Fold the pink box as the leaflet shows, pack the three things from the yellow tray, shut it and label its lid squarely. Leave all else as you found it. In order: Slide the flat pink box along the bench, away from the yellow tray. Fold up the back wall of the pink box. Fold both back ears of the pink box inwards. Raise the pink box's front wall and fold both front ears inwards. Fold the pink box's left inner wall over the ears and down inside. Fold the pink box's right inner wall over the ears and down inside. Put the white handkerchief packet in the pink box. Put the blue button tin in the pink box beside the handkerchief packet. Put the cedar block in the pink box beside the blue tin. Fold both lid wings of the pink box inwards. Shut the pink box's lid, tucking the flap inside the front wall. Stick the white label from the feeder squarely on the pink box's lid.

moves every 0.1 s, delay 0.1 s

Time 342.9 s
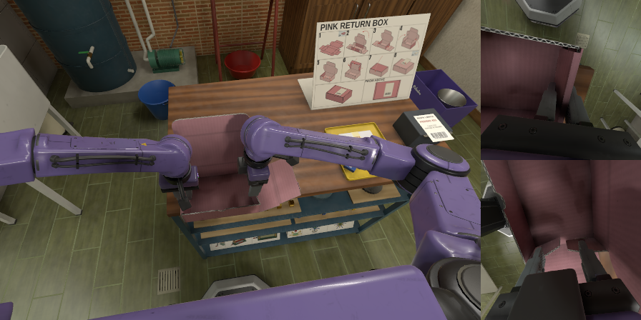C558 R510648323493600499486500599060e595595302 L461657317492600499401492486020e399562285 E491557

L501499500
hold
hold
hold
hold
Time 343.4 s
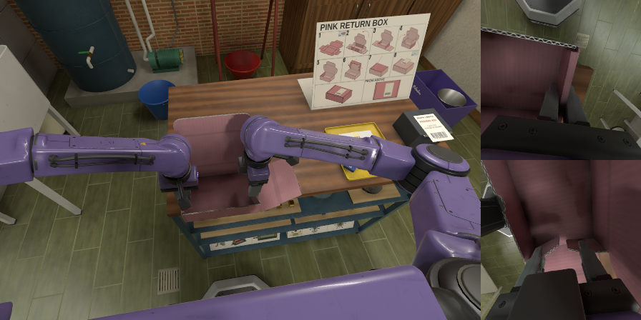C558 R510647323493600499486500599061e595595302 L460656317492600499401492485014e399561284 E491557

hold
R500489501499500500460
R502474501499501502460e504488502
R514459501495510508469e524483492
R529456499490520515500e546482475
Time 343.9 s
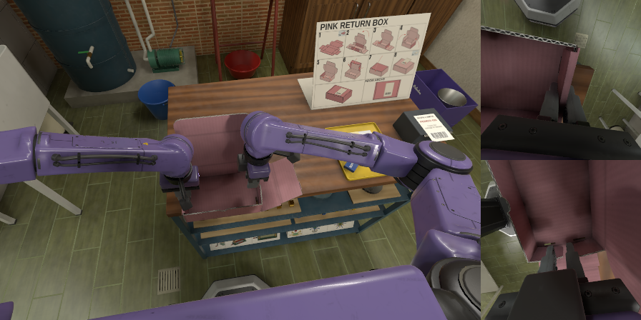C558 R510643323492600499486500599012e595593302 L461656316491600499402491485014e400561284 E491557

R544467500484529518500e559483461
R554482503480533517500e559485453 L500500499
R558499507477534515500
R557510510476535513500
R553518511475535511500
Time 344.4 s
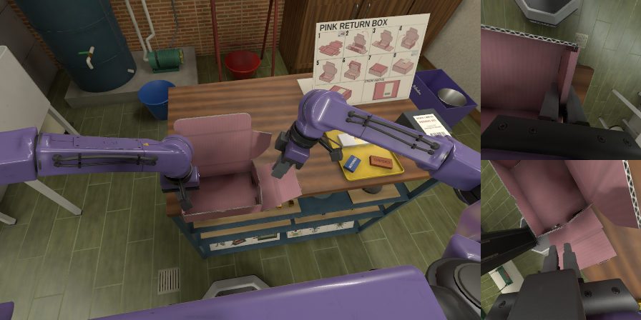C558 R529634324466593484525525594013e616587288 L460657317491600499402491485014e399562285 E491557

R550524511475535511500
R545528511476535511500
R540531511477535511500
R532533510477535511500
R523534508477535513500
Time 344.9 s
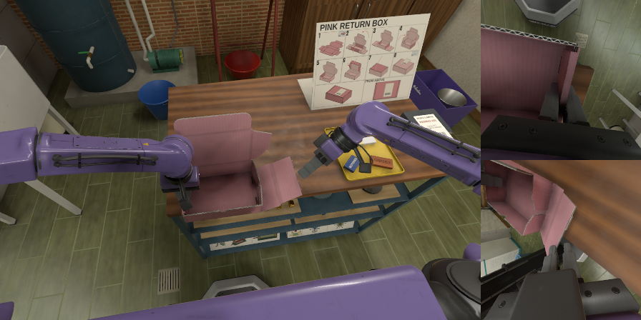C558 R549644328441578478557559556013e626582274 L461657317491600499402490485014e400562285 E491557

R509535504477534515500e502511490
R496533501479531516500e500515492
R483524498486522512500
R476514497493512507500
R475506497
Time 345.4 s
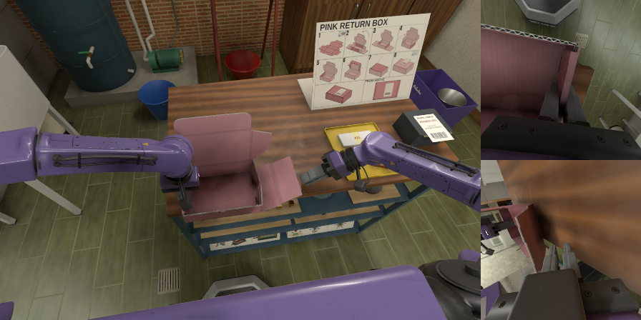C558 R550657329420558488558581510013e627586270 L460657317491600499402490485014e399561285 E491557

R478500497500501502500
R483485497499500505500
R484470497499500509500
R479463496498500511500
R473466496499500510500
